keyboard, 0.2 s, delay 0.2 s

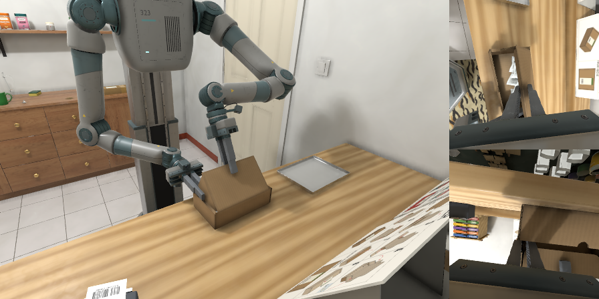R -54 485 645, 57 6 -82, 82 -3 57, 12. L 32 429 708, 27 88 -39, 51 -48 -71, 20. Base. Camera 567, 1 45 89, 100 -2 0

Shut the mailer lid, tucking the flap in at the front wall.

R> a26 r2 w36 L> x1
